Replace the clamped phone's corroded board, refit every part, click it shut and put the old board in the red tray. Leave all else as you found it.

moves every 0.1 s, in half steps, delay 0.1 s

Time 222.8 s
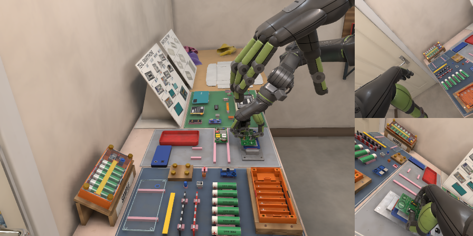C524 R552623469500599489401502511016t517525607i517567608m506544569r490541561l479540556e616570537 L534538354500600500599500488096t515512623i521394624m504394625r487393622l472396602e589528293

R511504506
hold
hold
R503498499
hold
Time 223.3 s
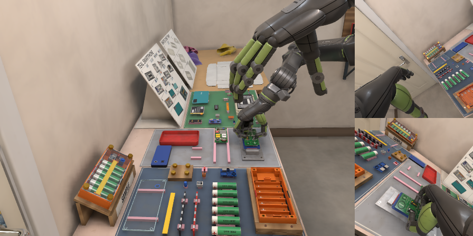C524 R553623469501599489401502511016t517525607i517567608m506544569r490541561l479540556e618570538 L534538354501600500599499488096t515512623i521394624m504394625r487393622l472396602e589528293

hold
R502498501
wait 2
R502502501
R500504500503500499500
R500506500
hold
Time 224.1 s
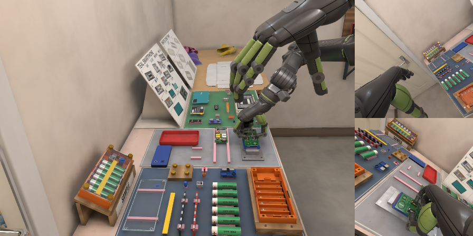C524 R553624469501599490401503511016t517525607i517567608m506544569r490541561l479540556e617570537 L534538354500600500599500488096t515512623i521394624m504394625r487393622l472396602e589528293

R503502499
hold
R503500499
R501500496497500501500
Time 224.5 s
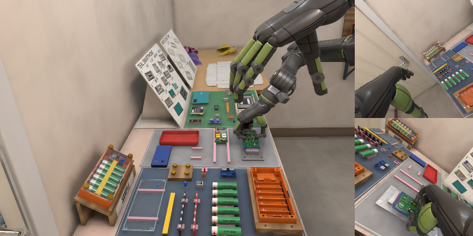C524 R553625469501600490401503511016t517525607i517567608m506544569r490541561l479540556e617570537 L534538354500600500599499488096t515512623i521394624m504394625r487393622l472396602e589528293

hold
R502498501497500501500
R502498501
R500498500
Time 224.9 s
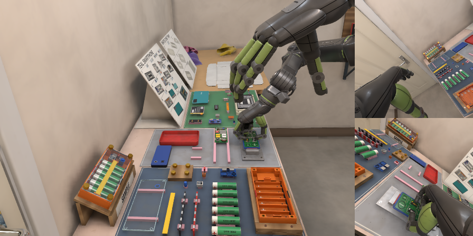C524 R553625469501599488401502511016t517525607i517567608m506544569r490541561l479540556e618570537 L534538354500600500599500488096t515512623i521394624m504394625r487393622l472396602e589528293

hold
R500498500
R500500500499500504500
R502500501500500506500
R502500501500500506500
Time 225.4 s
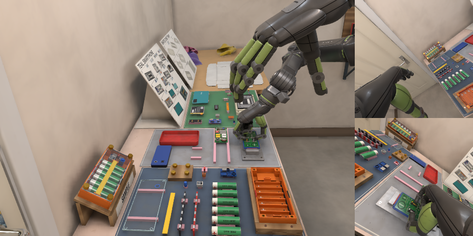C524 R552625469499599488401500511016t517524607i517567608m506544569r490541561l479540556e618571538 L534538354500600500599500488096t515512623i521394624m504394625r487393622l472396602e589528293

R502500501
R504500501
R504500499
R504500499502500501500
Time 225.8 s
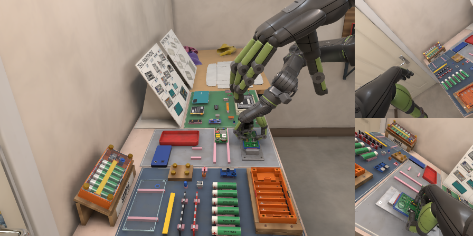C524 R552625469497599488401498511016t517525607i517567608m506544569r490541561l479540556e619571538 L534538354500600500599500488096t515512623i521394624m504394625r487393622l472396602e589528293

hold
hold
R502500501
hold
hold
Ri500498499
Ri500499500
Rt500498500i500502500
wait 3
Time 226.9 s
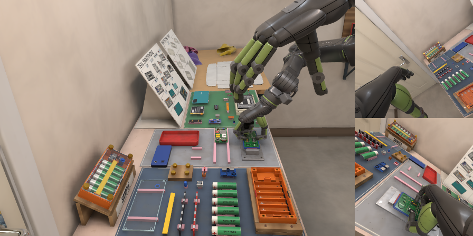C524 R553625469497599489401498511018t517524606i517569608m506544569r490541561l479540556e619571538 L534538354500600500599500488096t515512623i521394624m504394625r487393622l472396602e589528293

R502496501
R502488501t500499500
R500486500t500500501i500502500m500500501
Rt500501500i500501500m500500503r500500502l500500502
R503496499m500500504l500499502
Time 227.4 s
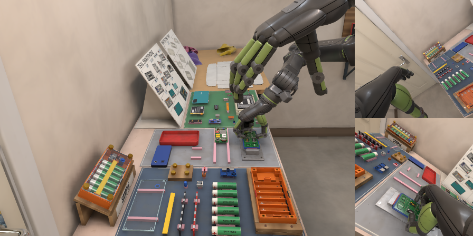C524 R552624469497599489401498511019t517523607i517570608m506543569r490541562l479540556e619570538 L534538354501600500599499488096t515512623i521394624m504394625r487393622l472396602e589528293

Rm500500504r500500502l500499503
Rr500500502l500500502
R502498501r500500502
Rm500500501l501500501
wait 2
R487492515499502502500t500505500i500494499r500499501
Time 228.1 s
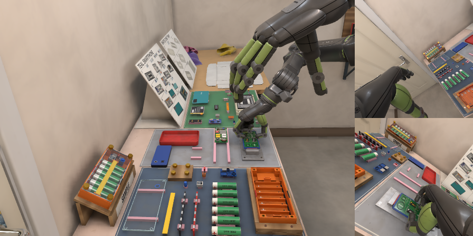C524 R552624469497599489401498511018t517524606i517570608m506543574r490541565l479539560e619570538 L534538354501600500599499488096t515512623i521394624m504394625r487393622l472396602e589528293

R469486532499504504500
R448488551498506506500
R434496563498506508500i500496500
R436508562497506510500t500501500
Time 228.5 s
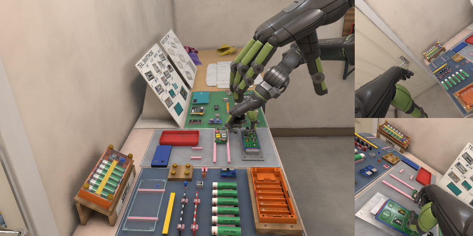C524 R543622477494599488401495514011t517529606i517565607m506543574r490540566l479539560e620569539 L534538354500600500599500488096t515512623i521394624m504394625r487393622l472396602e589528293

R448518551498506508500t500501500
R466524533i500499500
R482522517499502504500t500501499i500497499m500500499r500501498l500500499e494500498
R496514507t500502500i500499500m500501500r500501500l499500500e498498499
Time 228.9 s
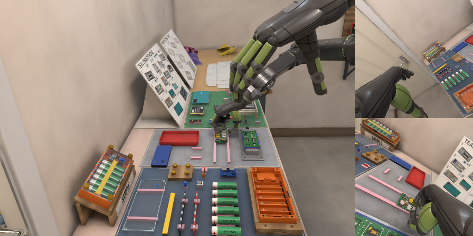C524 R533627487489598486402491517008t517530606i518563608m506543574r490540566l479539559e620569539 L534538354500600500599500488096t515512623i521394624m504394625r487393622l472396602e589528293

Rt500502499i500498499m500500499r500500499l500500499 L503498499
Rt500500501i500500501m500500501r500500501l500500501
Rt500500501
Ri500501500
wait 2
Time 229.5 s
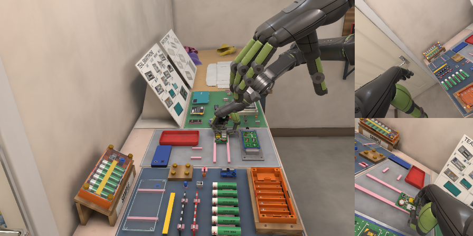C524 R533628487488598486402491518007t517532607i518563608m506543574r490540566l478539560e621569539 L534538354500600500599500488096t515512623i521394624m504394625r487393622l472396602e589528292

R501504498
R501510498t500500499
hold
hold
hold
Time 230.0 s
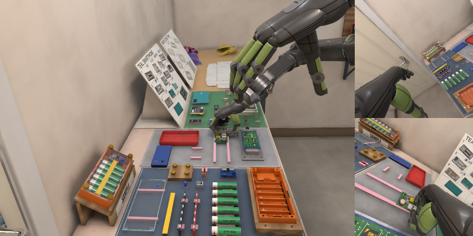C524 R533629487488598486402491518006t517532606i518563608m506543574r490540566l478539560e620569539 L534538354500600500599500488096t515512623i521394624m504394625r487393622l472396602e589528292

Rt500504500i500495500
R500500500501500498500
hold
Rt500499500i500499499
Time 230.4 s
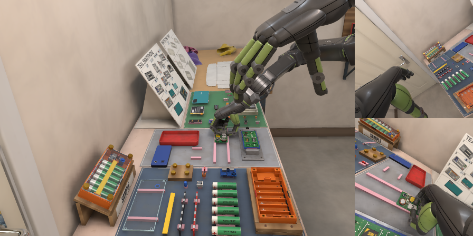C524 R532629487489598487402492518003t517534606i518560608m506543574r490540566l478539560e620569538 L534538354500600500599500488096t515512623i521394624m504394625r487393622l472396602e589528293

R502500501m500500498r500500498l501500498
Rm500500497r500500497
Rt500501500i500499500l500500498
Rm500500498l500501498
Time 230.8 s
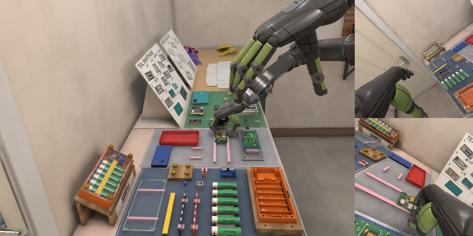C524 R532629487489599487402492518004t517533606i518559607m506543572r490540564l479539558e620569538 L534538354501600500599499488096t515512623i521394624m504394625r487393622l472396602e589528293

Rr500500499
R502496501
R502494501i500498500
R500490500i500498499
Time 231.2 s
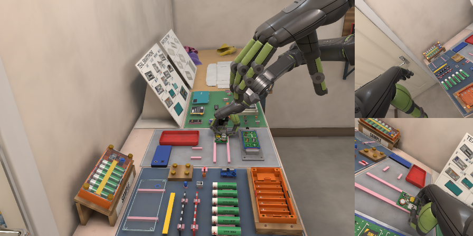C524 R533629487489599487402492518003t517533606i518559608m506543571r490540563l479540557e620569538 L534538354500600500599500488096t515512623i521394624m504394625r487393622l472396602e589528293

R500490500t500501499
R502492501t500502499
hold
hold
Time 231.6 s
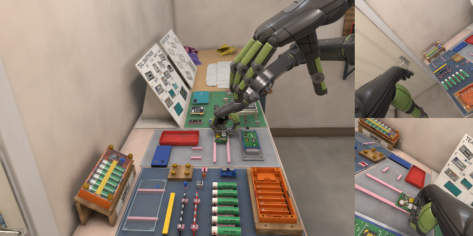C524 R532628487489599487402492518003t517533606i518559608m506543571r490540563l479540557e620569539 L534538354500600500599500488096t515512623i521394624m504394625r487393622l472396602e589528293

R501498498
hold
hold
hold
R516480490502500501500
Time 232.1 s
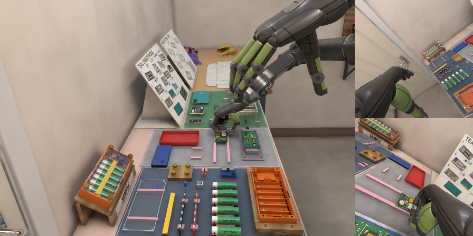C524 R532628487489599487402492518003t517533606i518559608m506543571r490540563l479540557e620569539 L534538354500600500599500488096t515512623i521394624m504394625r487393622l472396602e589528292

R533464477503500503500
R556468457507500504500
R576482440509500505500
R579492437508500507500
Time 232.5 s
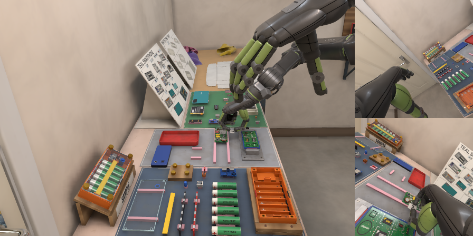C524 R541622480487599490402489517003t517533606i518559608m506543571r490540563l479540557e621568539 L534538354501600500599499488096t515512623i521394624m504394625r487393622l472396602e589528292

R571498443506498506500
R550506461505498504500
R528512479
R513508492
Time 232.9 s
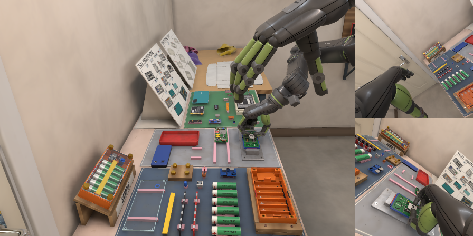C524 R554623470483598495403484516003t517533606i518559608m506543571r490540563l479540557e621572538 L534538354500600500599500488096t515512623i521394624m504394625r487393622l472396602e589528293

R505502497
hold
hold
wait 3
R502500501501500498500
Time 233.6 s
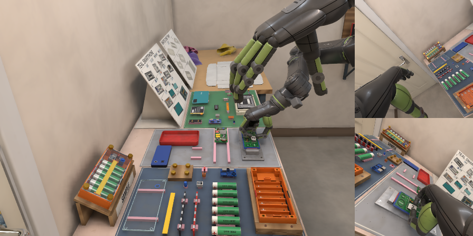C524 R555624469483598495403484516003t517533606i518559608m506543571r490540563l479540557e620573538 L534538354500600500599499488096t515512623i521394624m504394625r487393622l472396602e589528293

R502502501
R502502501
R502504501
hold
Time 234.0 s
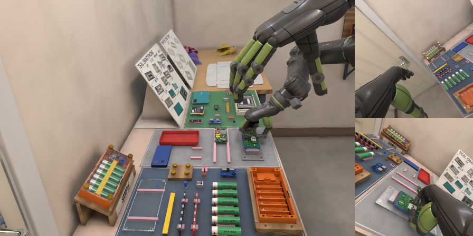C524 R555625470484599495402485516003t517533606i518559608m506543571r490540563l479540557e620573537 L534538354500600500599500488096t515512623i521394624m504394625r487393622l472396602e589528293

hold
R503498497
R502498494
R503500497491498501500
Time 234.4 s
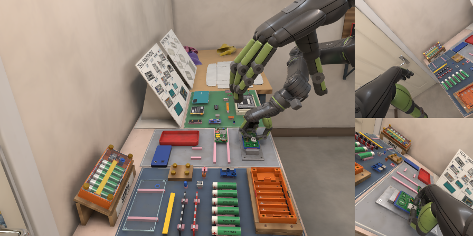C524 R555625469484599495402485516003t517533606i518559608m506543571r490540563l479540557e620574537 L534538354500600500599500488096t515512623i521394624m504394625r487393622l472396602e589528293

R504500501483498501500
R505500504487500502500
R506500502496500501500
R504500501499500496500
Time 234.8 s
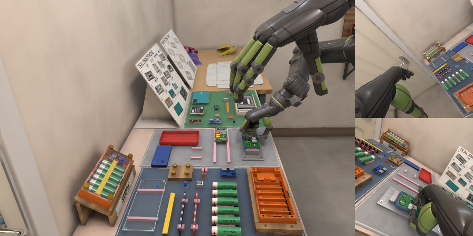C524 R555625469483598487402485517003t517534606i518560608m506543571r490540563l479540557e624572539 L534538354500600500599500488096t515512623i521394624m504394625r487393622l472396602e589528293

R500500500499500491500
hold
hold
hold
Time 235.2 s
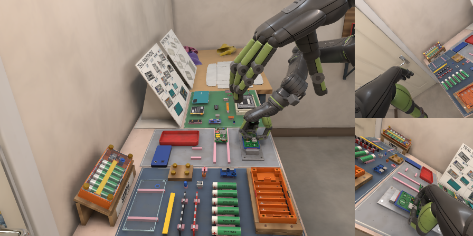C524 R555625469487598486402490516002t517534606i518559608m506543571r490540563l479540557e623572539 L534538354500600500599500488096t515512623i521394624m504394625r487393622l472396602e589528293

hold
hold
R502498501500496500500
R502496501500490500500
hold
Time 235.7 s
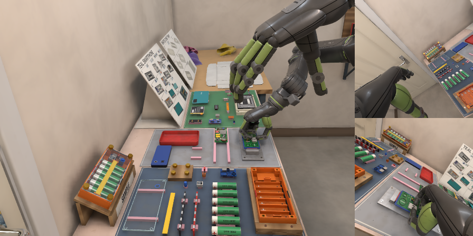C524 R555625469488598486402490515002t517534606i518559608m506543571r490540563l479540557e623572539 L534538354500600500599499488096t515512623i521394624m504394625r487393622l472396602e589528293

hold
hold
R502500501
hold
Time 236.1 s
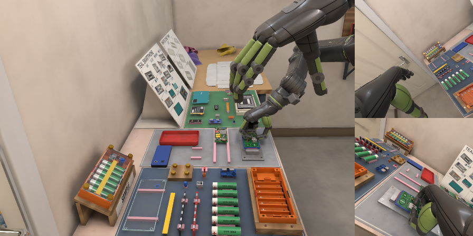C524 R555625469488598486401490512002t517534606i518559608m506543571r490540563l479540557e624571539 L534538354501600500599499488096t515512623i521394624m504394625r487393622l472396602e589528293

hold
R502500501
hold
hold
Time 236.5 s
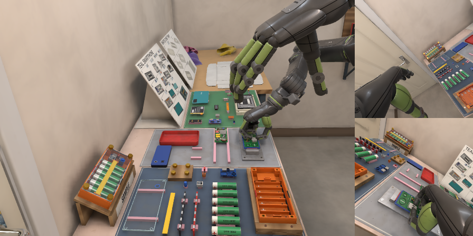C524 R555625469488598486401490512002t517534605i518559608m506543571r490540563l479540557e624571539 L534538354500600500599500488096t515512623i521394624m504394625r487393622l472396602e589528293

hold
hold
R502498501500494500500
R502496501500488500500
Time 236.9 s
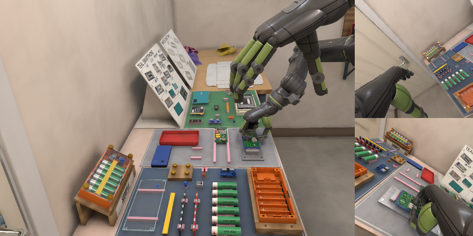C524 R555625469488598486401490510002t517534605i518559608m506543571r490540563l479540557e624571539 L534538354500600500599500488096t515512623i521394624m504394625r487393622l472396602e589528293

R502496501500490500500
hold
hold
R503500499
